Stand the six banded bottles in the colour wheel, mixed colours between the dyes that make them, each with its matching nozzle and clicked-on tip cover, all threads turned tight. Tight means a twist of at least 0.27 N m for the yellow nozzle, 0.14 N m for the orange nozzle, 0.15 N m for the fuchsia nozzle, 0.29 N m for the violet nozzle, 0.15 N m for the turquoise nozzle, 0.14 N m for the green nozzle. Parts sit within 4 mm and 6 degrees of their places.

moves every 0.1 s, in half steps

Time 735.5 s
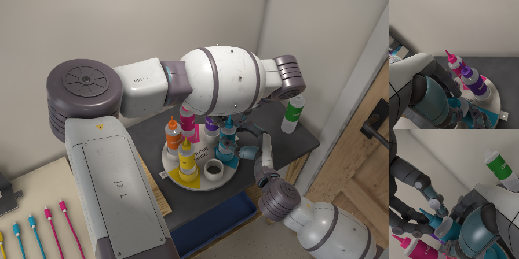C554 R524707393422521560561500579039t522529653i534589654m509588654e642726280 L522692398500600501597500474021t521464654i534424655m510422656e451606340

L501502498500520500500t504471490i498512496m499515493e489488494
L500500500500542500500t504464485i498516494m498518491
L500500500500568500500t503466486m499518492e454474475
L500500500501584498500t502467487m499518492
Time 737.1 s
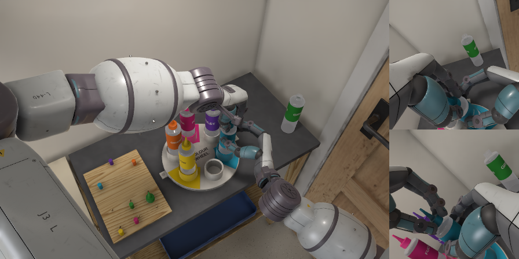C554 R525707393422520560561500579039t522529653i534589654m509588654e642726280 L522693396499600500436499424016t523461653i533426654m509423655e421589316

L499498502499546497500m500512495e488534498
L499498502501548498500t498480493
L496498503500552500500
L496498503500552500500
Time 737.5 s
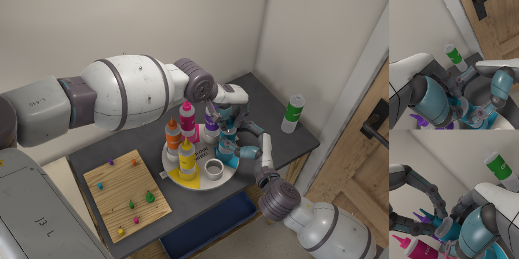C554 R524707393423521560561500579039t522529653i534589654m509588654e641726280 L522693396499600500414499449016t522461653i534426654m509423655e418598316

L499498502499560497500
L499498502499570497500
L499498502500578500500t498478492e530564532
L498498504500586500500
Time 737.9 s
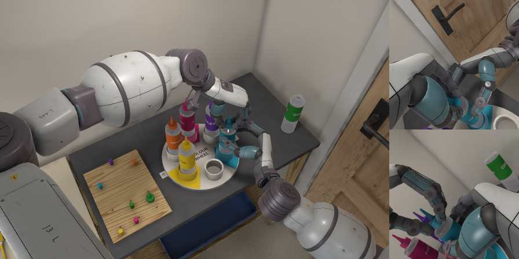C554 R524707393423521560561500579039t522529653i534589654m509588654e641726280 L522693396500600500400500493016t522461653i534426654m509423655e419613319

L501498503500594500500e563534555
L499500502499596502500i498509497m499514494
L500498504499596502500e584510562
L500498504499596502500
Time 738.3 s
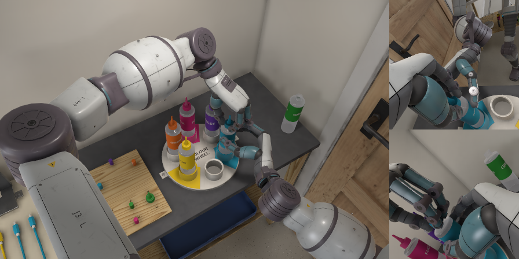C554 R524707393423521560561500579039t522529653i534589654m509588654e641726280 L522693397501600500417501555016t522460653i534426654m509423655e432619330

L500498504501598503500t497477492e592498557
L499500502500598504500
L499498502500592504500i498510496e583486543
L499500502500576504500t493478492
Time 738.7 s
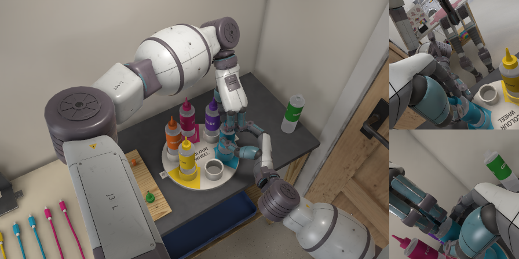C554 R524707393423521560562500579039t522528653i534588654m509587654e641726280 L522693397502600500468501595015t526460653i533425654m508424655e449620339

L499498502502556505500m500512495
Rt499524493i499490498m500491497 L498500499500532504500t490477491i498511496
hold
Lt488476491i499512496
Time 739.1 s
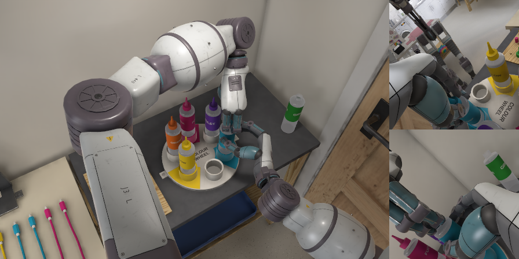C554 R525707393423521561562500579038t522528653i534588654m510587654e641726280 L522693397500600500492500600014t528460653i533425654m508425654e454619342

L499498502
Rt499522494m499493498 Lt494479493i499511496m500511495
Rt499510498i499496499m500497499 Lt494490497i499505499m500505498
Rt500499500i500501500m500499500 Lt499500500i499500500m500500499
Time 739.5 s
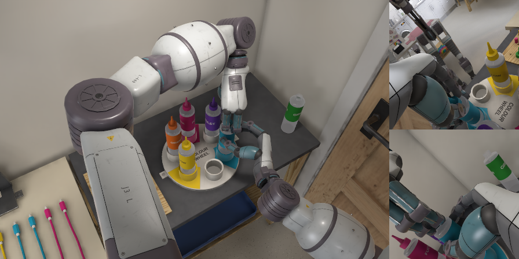C554 R524707393423520561562500579039t522528653i534588654m510587654e641726280 L522693397500600500492500600014t530460653i534425654m508425654e455619342

Rm500501500 Lt499501500i499499500m500499500
Ri500501500 Lm500499500
Rt499500500m500501500 Lt498501500i500499500m500499500
R499500502t500499500i500502500m500502500 Lt498501500i500498500m500498500
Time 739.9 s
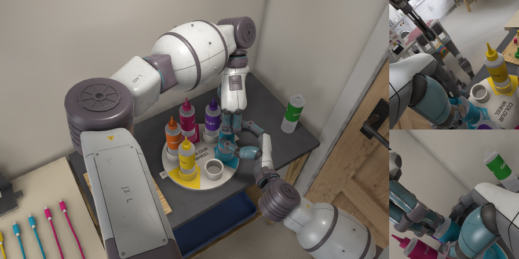C554 R525707393423521560561500579043t522526653i534590654m510589654e641726280 L521693397499600500493500600018t530462653i533423654m508423655e455619342

Rt499494500i500506500m500506500 Lt497506500i500493500m500493500
Rt499490499i500511500m500511500 Lt494509500i500492500m501489500
Rt499491500 Lt494507500m501493500
Rt500495500i500504501m499505501 Lt495503500
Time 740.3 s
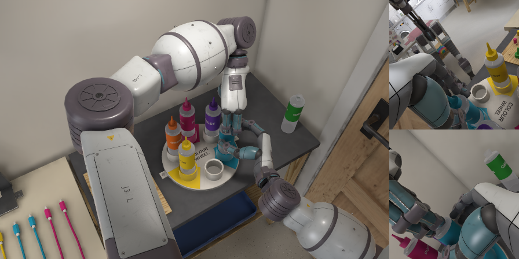C554 R524707393423521560561500579061t521517653i534600654m510598654e641726280 L521693397499600500493500600035t524470653i533416654m509414655e455618342

Rt500499500i500499500
hold
Ri500499500
hold
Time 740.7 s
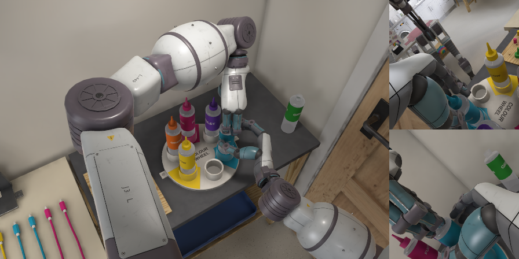C554 R524707393422521560561500579062t521516653i534599654m509600655e641726280 L521693397499600500493500600036t522470653i533415654m509414655e455618342

L500492500
L500480500e498484499
R506500497500502500500 L500460500500494500500e493474496
R516500491500504500500 L498444499500486500500e485470494
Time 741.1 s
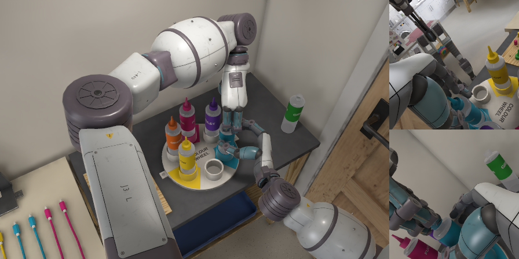C554 R525707393423521560561500579062t521516653i534599655m509600655e642726280 L521689397499600500492500600036t522470653i533415654m509414655e454616342

R537502482500508500500 L497444494500468500500e467476484
R560506474500514500500e529500456 L493456487500450500500e447484476
R581506474500522500500e531500444 L486466481500438500500e429488463
R595510481500528500500e525504438 L480478471498434499500e416492454
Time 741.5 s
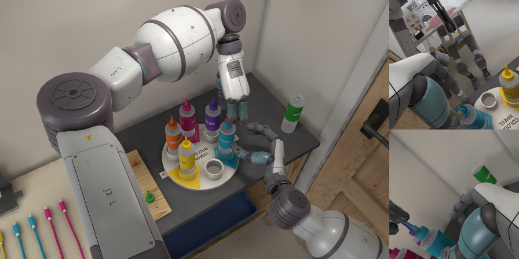C554 R536708389428521567568500573062t521516653i534599655m509599655e647726272 L520679395499600501462499592036t522470653i533415654m509414655e445611337

R603506495502528501500e524500445 L475488463498432499500e406496442
R606506506502528501500e527496455 L471492457498434499500e402496433
R606502519500526500500e529492472 L469498453499434497500e398496424
R604502530500524500500e527490485 L466502449499434497500e399496415
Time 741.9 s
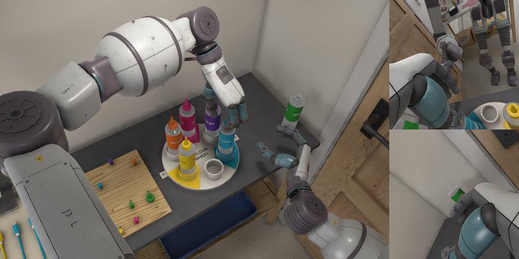C554 R558709390442520579580500560062t521516653i534599655m509599655e653725263 L515677387499600500424499566036t522470653i533415654m509414655e426610325

R601496540500524500500e519492494 L461508447501434498500e401496407
R598494542500528500500e504498500 L459510446501434498500e405496402
R588490544500528500500e497500510 L457516445499434497500e413496397
R576492544500524500500e497500514 L455520445499434497500e419496394
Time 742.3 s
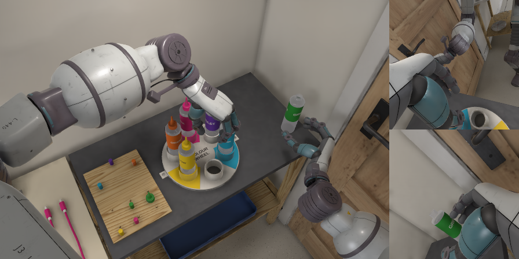C554 R578708398456520587589500545062t521516653i534599655m509599655e656724263 L507680376499600500403499525036t522470653i533415654m509414655e408609306

R557492538500516500500e499498515 L451526448498434499500e425496391
R538496526500510500500e500500512 L447534448498434499500e433498390
R520498513 L443538450500434500500e440500389
L442536452501434498500e450500392
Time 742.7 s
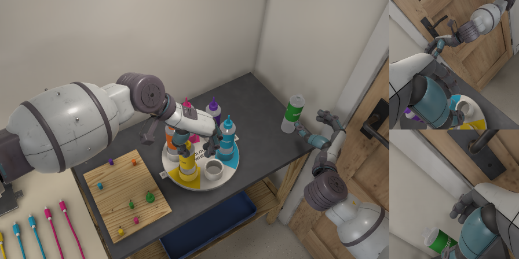C554 R587707404462520590592500539062t521516653i534599655m509599655e657723265 L496686366499600499402499478036t522470653i533415654m509414655e394608285

L440536456501434498500
L438538459500434500500
L438538464500436500500
L438540471500436500500
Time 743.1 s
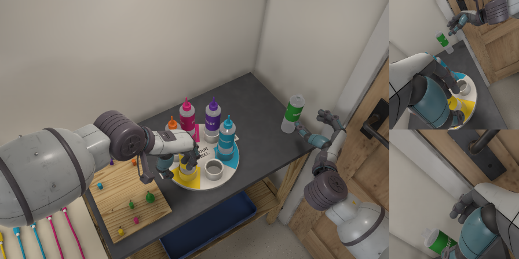C554 R587706404463520591592500538062t521516653i534599655m509599655e657723265 L484693358500600499422500437036t522470653i533415654m509414655e386609264

L438546475499434502500
L438548484499434502500
L437552490501434503500
L437554498501434503500e494524469
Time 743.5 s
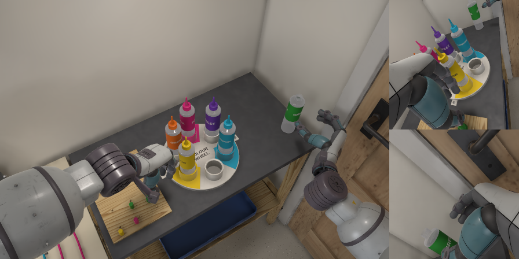C554 R587706404463520591592500538062t521516653i534599655m509599655e657723265 L471703354501600499458499409036t522470653i533415654m509414655e383615251

L442554502501436503500e498522487
L446552507499440502500e498520499
L458544506499454502500e501518507
L471530507501468503500e502510513
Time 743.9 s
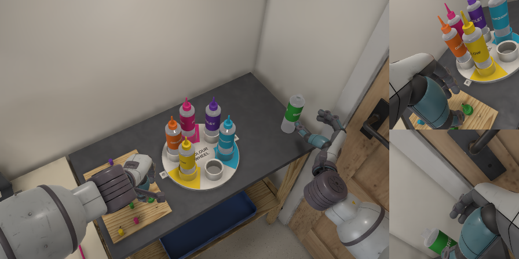C554 R587707404463520591592500538062t521516653i534599655m509599655e656723265 L460713355502600499497499400036t522470653i533415654m509414655e383619249

L485518503501484503500
hold
hold
hold
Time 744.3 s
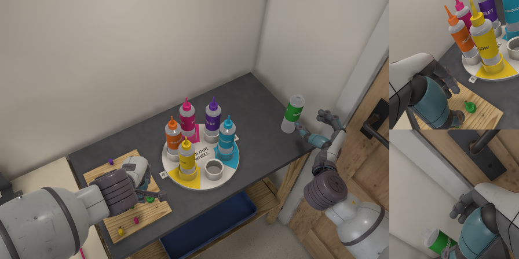C554 R587706404463520591592500538062t521516653i534599655m509599655e656723266 L458715355501600500504500400036t522470653i533415654m509414655e383620250

R496502511 L504512505
R489504524 L507526508
R482506538 L509544512
R479508546e473504537 L509556512
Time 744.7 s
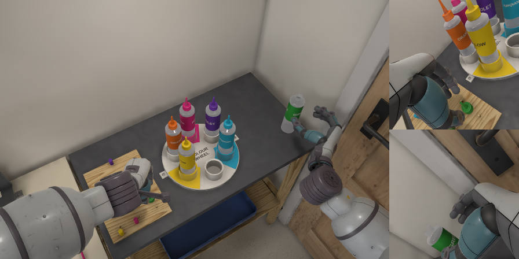C554 R585707410463520591592500538062t521516653i534599655m509599655e653724269 L460721357501600500504500400036t522470653i533415654m509414655e384621254

R478510548e473504540 L508558507
R482508545t500502500i500498500m500498500e474502538 L504554502t500498500m500502500
R484508537t500505500i500495500m500494500e476502530 L501546498t500495500i501503500m500505500
R487504527t500509500i500491500m500491500e482500524 L500534500i501507500m500505500
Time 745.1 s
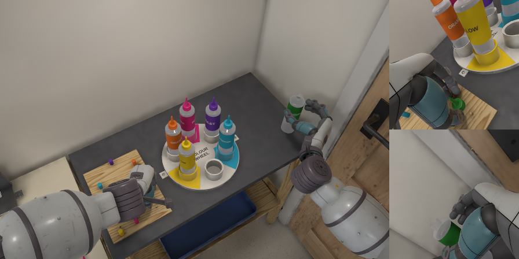C554 R581709418463520591593500538056t521519653i534596655m509596655e648725276 L461731358501600500504500400030t522467653i534416654m509417655e385625259

R492504514t500511500i500490500m500490500 L500520500t499496500i500509500m500505500
Rt500510500i500495500m500495500 Lt499496500i500504500m500504500
Rt500502500i500495500m500495500 Li500503500m500502501
Rt501511498i499493499m500493498 Lt500499500i500499500
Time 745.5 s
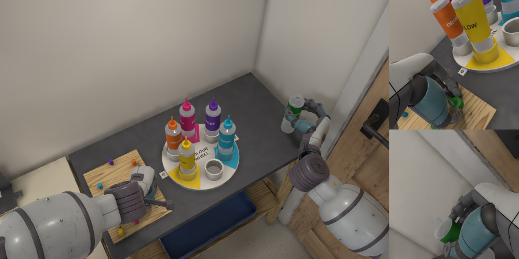C554 R580710419463520591592500538043t522526653i534590655m509589655e647725278 L461732358500600501504501400021t521464653i534422654m509424653e385626260

Rt502526493i498485497m500486495 Lt502488496i499506498m500503499
Rt504539487i497481494m499482492 Lt503474491i498513496m499509496
Rt503535489i498482495m499483494 Lt504469488i498516494m499512494
Rt503535489i498480495m499482494 Lt503472490i497515495m499511495
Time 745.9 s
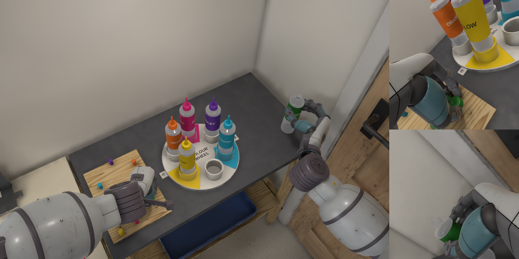C554 R580710419463520591592500538038t522529653i533588654m509587654e647725278 L461733358501600500504500400016t521460652i534424654m508425653e385626260

Rt503532490i498481495 L500496500i497515495
Rt502530492i498483496m499484495 L500486500t503474491
R501494503t502526493i499485497m499486496 L500466500500494500500t503476492i498514496m500510496
R500484500t502523494i499487497m500488496 L502440501500488500500t503479493m500509497
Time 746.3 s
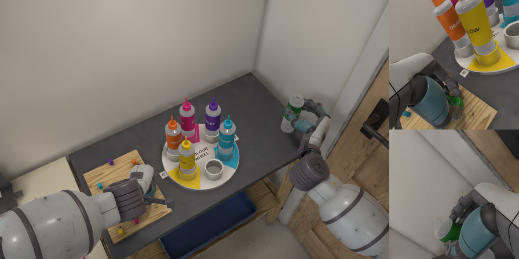C554 R580709420463520591592500538038t521528653i534587655m509587655e647725278 L461728358501600500507500400015t521460652i534423654m508425653e385626259

R496474495t501520496i499488498m500490497 L507414504500478500500t503481494i498512496m500508497e497472496
R487474486t501517496i499490498m500491497 L514396503500468500500t503483495i498511496e502466513
R472470473500498500500t501516497i499491498m499492497 L526388507499458502500t502485496i498510497m500507498
R451468452t501515497i499492498e480512491 L539392512497454501500t502486496i498509497m500506498
